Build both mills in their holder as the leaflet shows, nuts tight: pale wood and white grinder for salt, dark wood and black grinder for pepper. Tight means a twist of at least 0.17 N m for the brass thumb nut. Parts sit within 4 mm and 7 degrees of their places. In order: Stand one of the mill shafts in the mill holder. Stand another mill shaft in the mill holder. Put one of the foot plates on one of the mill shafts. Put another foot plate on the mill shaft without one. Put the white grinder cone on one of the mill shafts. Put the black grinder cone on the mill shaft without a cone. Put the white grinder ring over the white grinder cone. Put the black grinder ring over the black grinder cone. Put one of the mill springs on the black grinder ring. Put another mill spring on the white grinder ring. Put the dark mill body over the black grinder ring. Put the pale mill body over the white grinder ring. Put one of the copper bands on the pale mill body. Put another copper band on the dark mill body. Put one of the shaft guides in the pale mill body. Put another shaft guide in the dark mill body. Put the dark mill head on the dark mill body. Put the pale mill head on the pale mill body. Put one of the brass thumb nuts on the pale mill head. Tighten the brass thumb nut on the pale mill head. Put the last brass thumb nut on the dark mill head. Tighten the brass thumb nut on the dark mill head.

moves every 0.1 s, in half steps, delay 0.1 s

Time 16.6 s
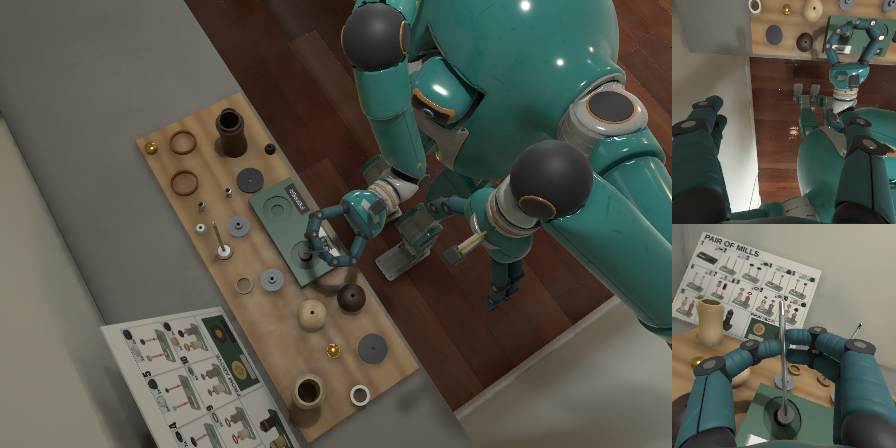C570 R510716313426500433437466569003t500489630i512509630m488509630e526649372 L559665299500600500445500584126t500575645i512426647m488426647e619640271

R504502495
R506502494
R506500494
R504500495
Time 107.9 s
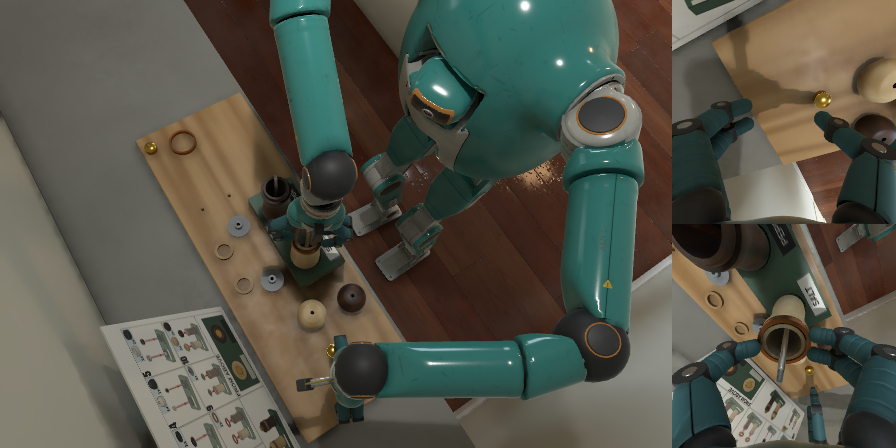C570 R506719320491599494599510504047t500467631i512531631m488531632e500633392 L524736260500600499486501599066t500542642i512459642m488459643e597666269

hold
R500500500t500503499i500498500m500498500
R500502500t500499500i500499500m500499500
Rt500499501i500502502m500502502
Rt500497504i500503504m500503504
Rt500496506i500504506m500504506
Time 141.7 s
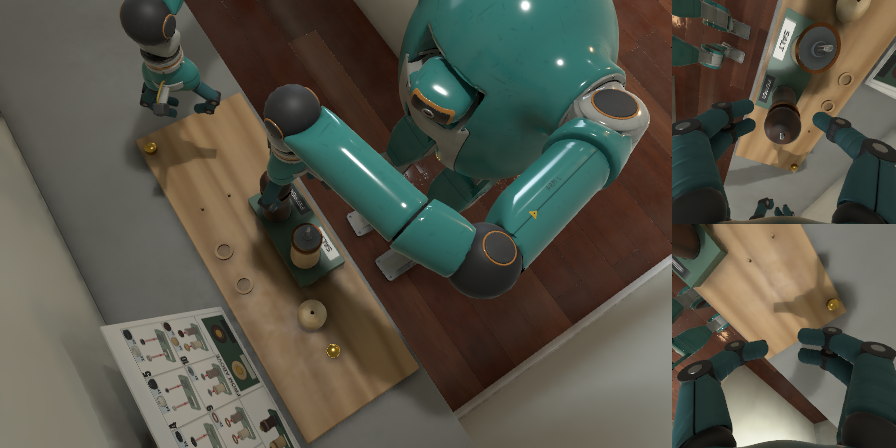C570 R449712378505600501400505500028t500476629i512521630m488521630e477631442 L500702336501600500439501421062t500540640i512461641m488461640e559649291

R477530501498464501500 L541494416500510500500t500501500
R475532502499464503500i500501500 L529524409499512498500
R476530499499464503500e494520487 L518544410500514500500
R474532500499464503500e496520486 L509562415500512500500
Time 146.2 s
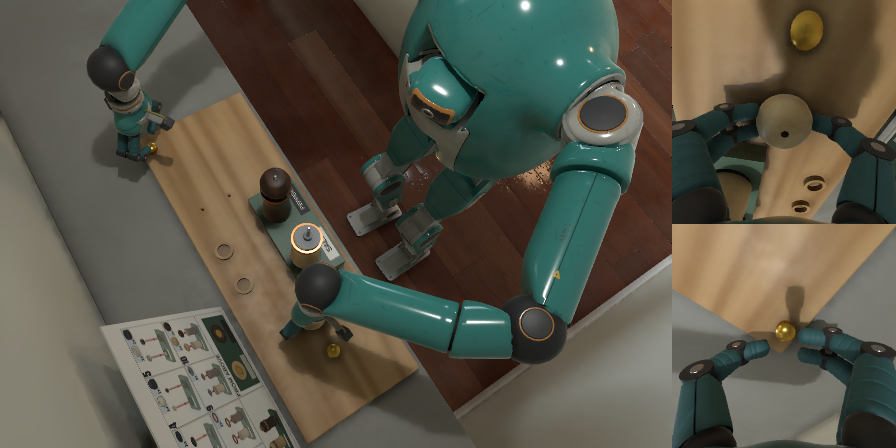C570 R425743378500600500469500405028t500477630i512522631m488521631e471660431 L511749291500600500426500432048t500534633i512469631m488469631e581673275

L500478500
L500464500
L499450503
L498430504
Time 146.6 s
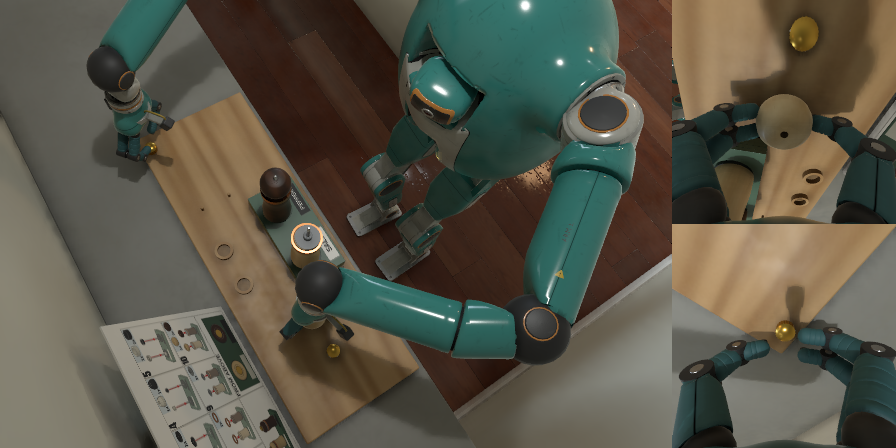C570 R425743378500600500469500405028t500477630i512522631m488521631e471660431 L511745291500600500426500432048t500534633i512469631m488469631e581671274

L497414507499498498500
L499404513499490498500
L498402518500480500500
L496404524500474500500
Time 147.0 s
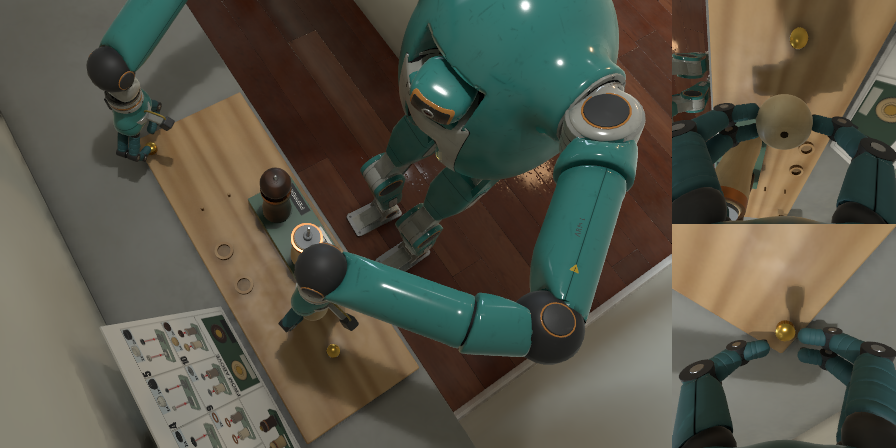C570 R425743378500600500469500405028t500477630i512522631m488521631e471660431 L510727292500600499429500430048t500534633i512469631m488469630e581662274

L495404529498470501500
L495408539497470499500
L494416549499472498500
L492434560500480500500
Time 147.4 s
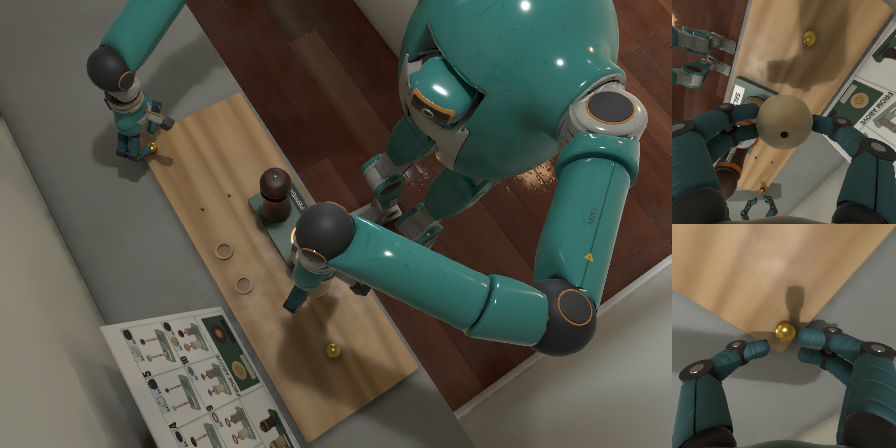C570 R425743378500600500469500405028t500477630i512522631m488521631e471660431 L509706299500600498445498416048t500534633i512469631m488469630e579652276

L490458569500490500500e468470524
L492490568
L493514562500498500500
L494522542
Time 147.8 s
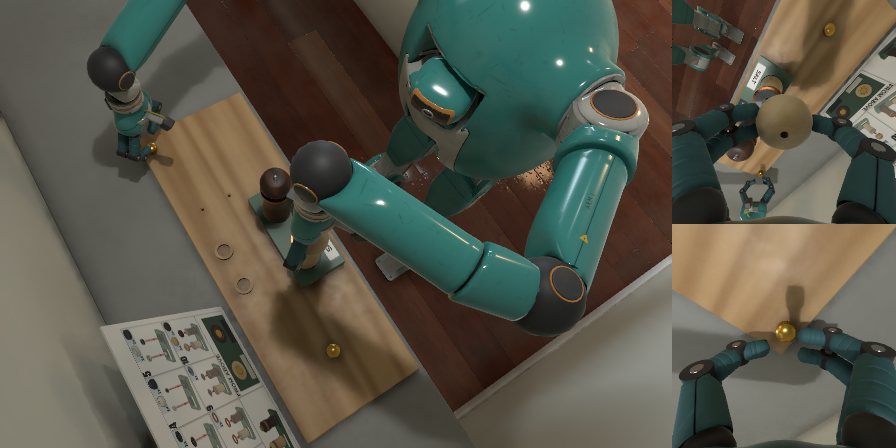C570 R425743379500600500469500405028t500477630i512522631m488521631e471660431 L507697314500600497454498411048t500534633i512469631m488469630e571647282

L496520524
L499512510
hold
hold
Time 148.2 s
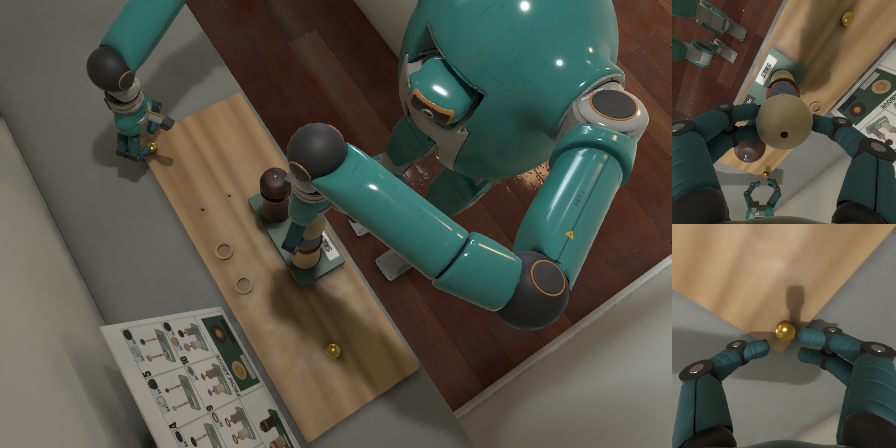C570 R425743378500600500469500405028t500477630i512522631m488521631e471660431 L506700319500600497455498411048t500534633i512469631m488469630e569648283

hold
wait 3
R501518497500498500500 L500508500501500497500m500504500
R501534497 L501518502
R499538498 L500522500501502497500
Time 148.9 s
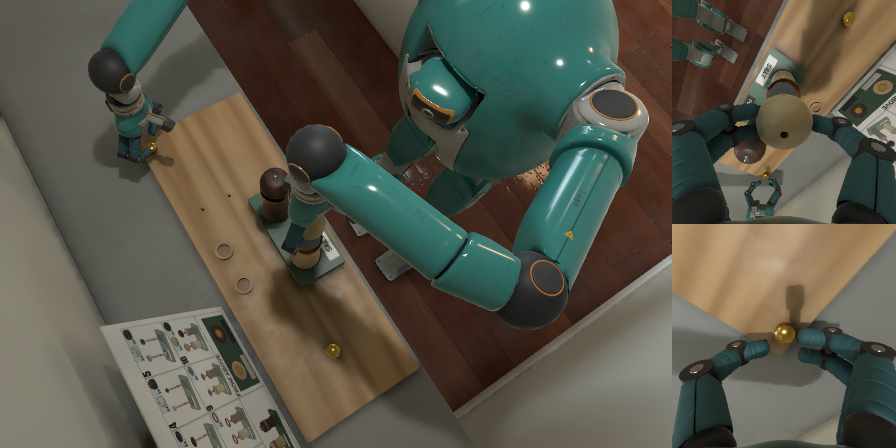C570 R425747378500600500470500405028t500477630i512522631m488521631e471662430 L506702319501600498454499411048t500534633i512469631m488469631e569649283

R499532498 L500520500
R500518500 L500520500
L501524502
R498500501 L501534502
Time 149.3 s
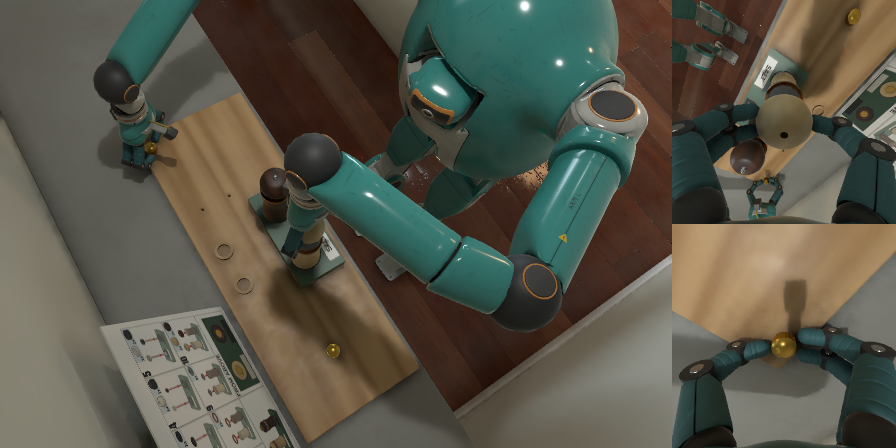C570 R425751378500600500470500405028t500477630i512522631m488521631e472666429 L506706319502600498454499411048t500534633i512469631m488469631e569651282

L500540500
L499534498
L500524500
L500512500
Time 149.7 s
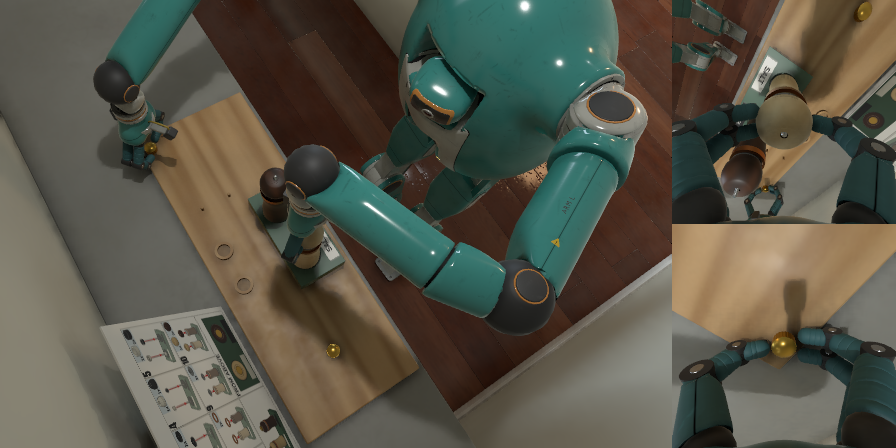C570 R425751378500600500470500405028t500477630i512522631m488521631e472666429 L507714319502600498454499411048t500534633i512469631m488469631e569655282

L500504500
hold
hold
Rt500505500i500496500m500496500 Lt500494498i500504499m500503499
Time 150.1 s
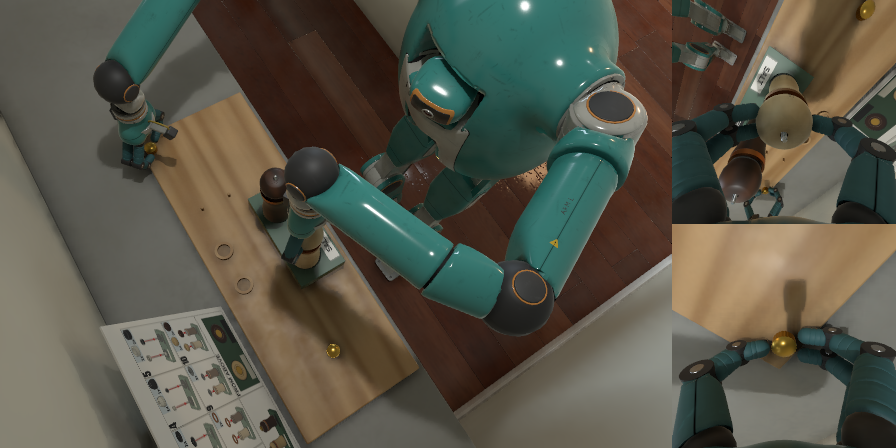C570 R425751378500600500470500405028t500477630i512522631m488521631e472666429 L507715319502600498454499411048t500534633i512469631m488469631e568656282

Ri500495500m500495500 L500502500t500498500i500501500m500501500
Rt500505500i500495500m500495500 Lt500501501i500499501m500499501
Rt500498500i500495500m500495500 Lt500503503i500498503m500498503
Ri500499500m500495500 Lt500503504i500497505m500497505
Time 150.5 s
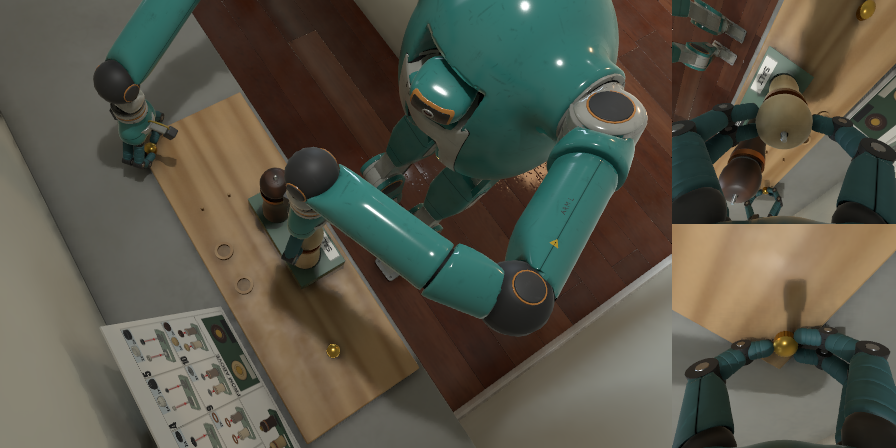C570 R425751378500600500470500405019t500481630i512518631m488517631e472666429 L507715319502600498454499411050t500535633i512467632m488468632e569656282

Rt500500499m500499499 Lt500505507i500498506m500496507
Rt500503499i500498499m500499499 Lt500503504i500495506m500495506
Rt500504498m500499498 Lm500496504
Rt500502499i500499499m500499499
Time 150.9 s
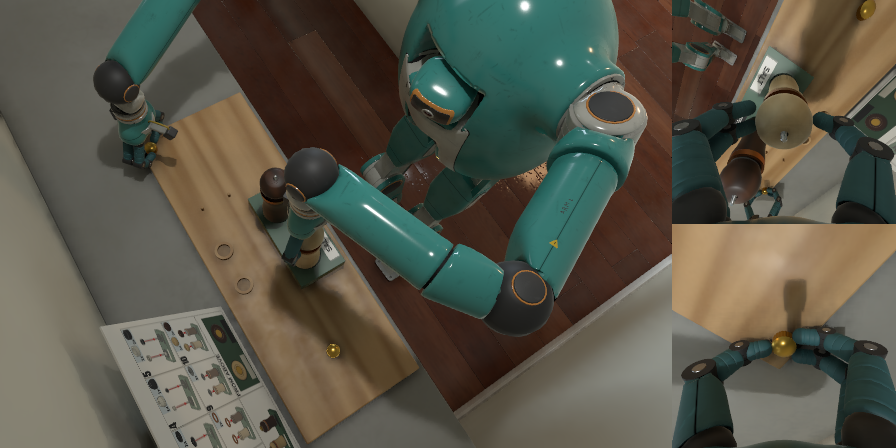C570 R425751378500600500470500405019t500480629i512516631m488515630e472666429 L507715319502600498454499411060t500540640i512462639m488462639e568656282

Rt500502499i500498499 Li500499501
R500498500t500502499m500498499 L502498499t500501501i500498503m500498503
R500490500 L516494492t500502502
R502478499500498500500t500504499i500496499m500497499 L534490483m500499502
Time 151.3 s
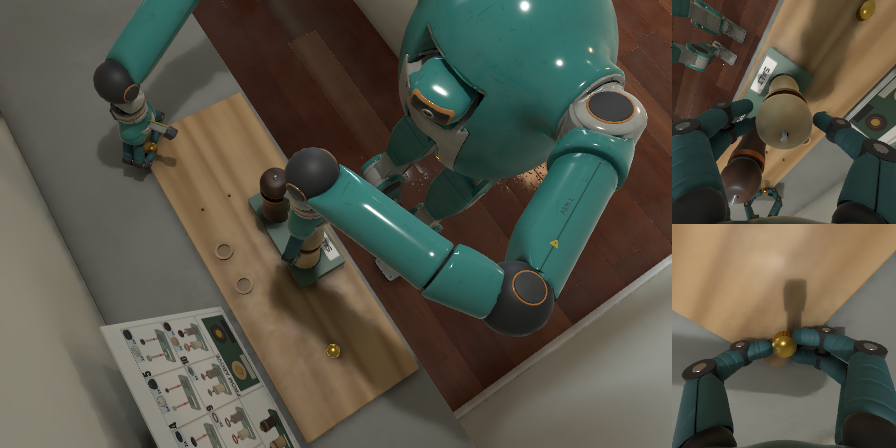C570 R425751378500600500470500405018t500481629i512516630m488515630e472666429 L507715319502600498454499411064t500541640i512459642m488459642e569656282

R506468491500492500500 L546488475501500502500
R511462483502484499500e503474491 L551486472504502507500
R519456471502474499500i500496498e506468487 L540490477510508515500
R527450461500466500500e507468486 L527498483515512523500
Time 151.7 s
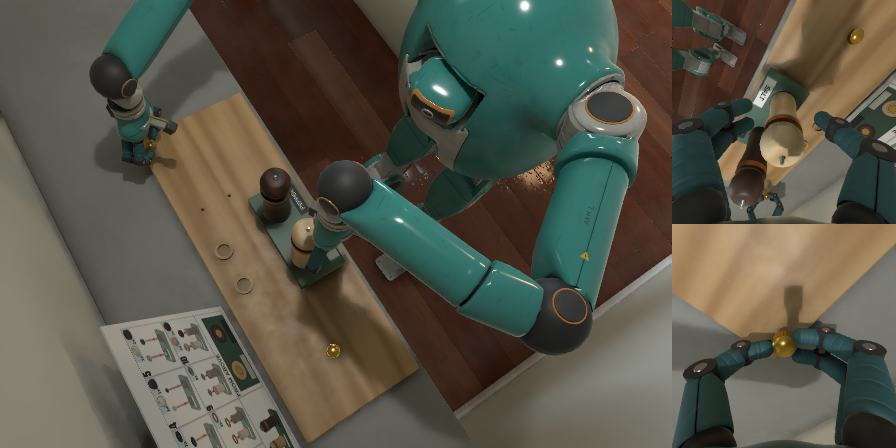C570 R427742374500600501482501402017t500481629i512516631m488515630e472659428 L517712314495600501451499413066t500542642i512459643m488459643e583654274

R533450455500464500500 L519506485519514528500
R536448453500464500500 L513508484520514530500
R542458454502464499500 L511516483520514527500
R540454452500462500500 L506516484521514529500
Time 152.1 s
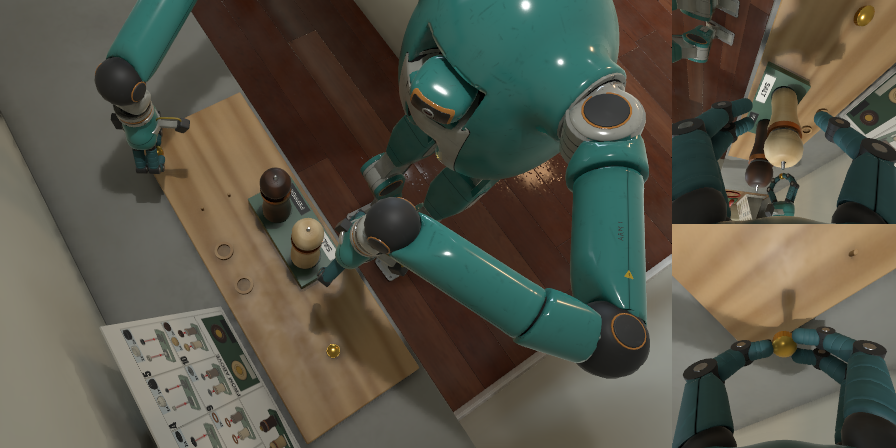C570 R434733366500600501505501400017t500481629i512516631m488515630e473655426 L520714311478596515444500417066t500542642i512459643m488459643e597657269

R543456453500462500500 L500518486521514529500
R546458453500464500500m500496499 L500520488523514528500
R546460453500464500500e514474474 L497522488525514527500
R549462454499464498500e516474473 L497522488524514525500
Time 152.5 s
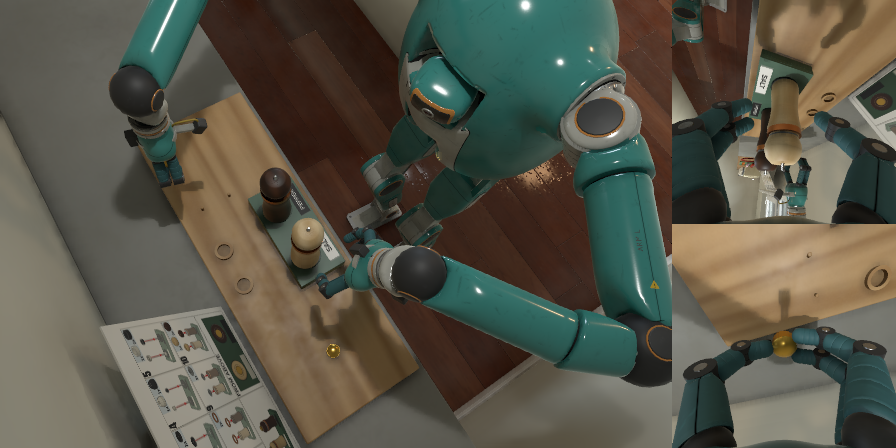C570 R443723355500600501533501406017t500481629i512516631m488515631e475650421 L520717309461586533435500424066t500542642i512459643m488459643e612662267

R552464454499462498500i500495497e514480474 L495522492524514525500
R553464456500462500500e514482474 L493522493526514526500
R554468458500464500500e514484474 L491524494526514526500
R556468458500464500500e516484473 L490520495525514524500
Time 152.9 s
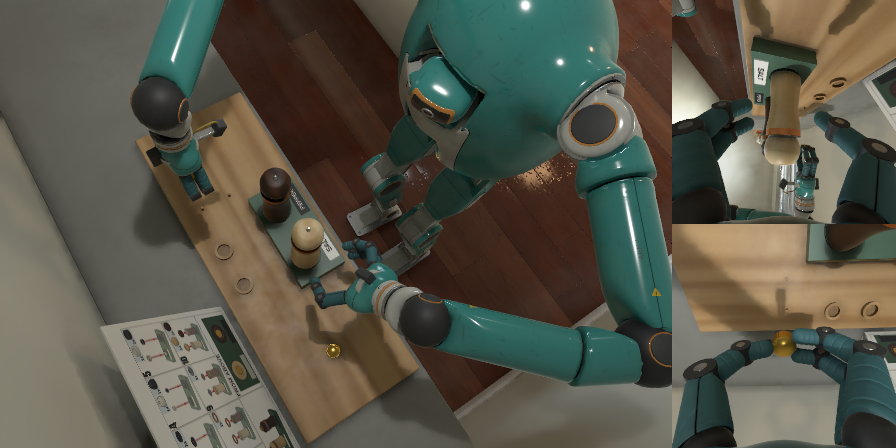C570 R456715344500600500561500421017t500481629i512516631m488514631e479644414 L518723307450567555426501432066t500542642i512459643m488459643e620672267

R559470459502464499500e519484471 L490520499527514523500
R559472459500464500500e519486471 L489520502527514523500
R560476461500464500500e520488472 L487520506529514522500
R561474462500462500500e522486471 L486514512529512522500
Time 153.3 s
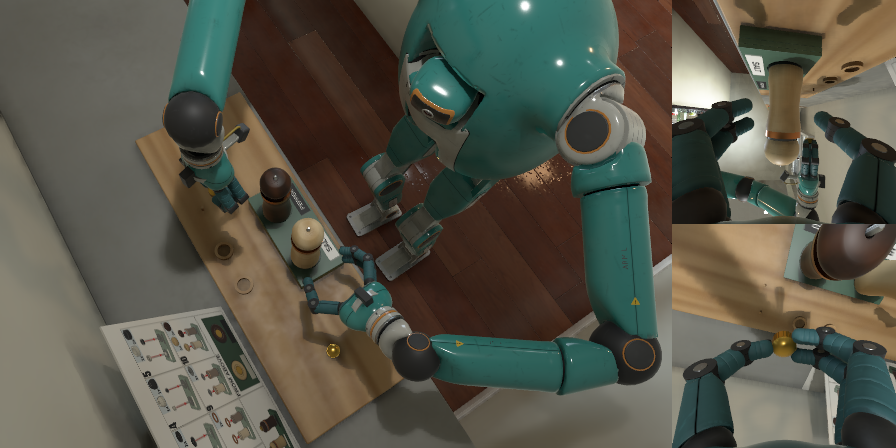C570 R468709336500600501579501438017t500481629i512516631m488514631e482642409 L516726308447547570420501440066t500542642i512459643m488459643e620684269

R565480465500462500500 L486514519524512518500
R566482466500464500500 L482510524520510513500
R569482467499464498500 L475506538513506508500
R569486470501464497500 L470508548
